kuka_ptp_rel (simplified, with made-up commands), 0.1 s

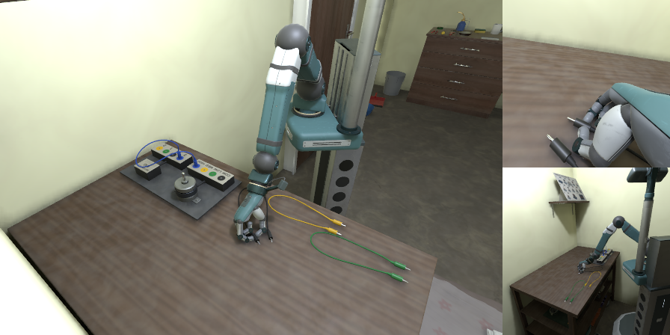R joints -62 44 111 -20 44, 313 550 -3, -25 44 -87, 88 47 -1, 1, tips 18 33 106, 19 55 108, 7 44 70. Torso joints 622. Base. Camera 327 1087 667, -2 -80 -60, -100 3 -2

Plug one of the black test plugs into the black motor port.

PTP_REL {A1 0.05, A2 -1.34, A3 0.51, A4 0.78, A5 -0.43}
GRIP(0.3)
SET_middle({middle_x 0.0, middle_y 0.0, middle_z -1.0})
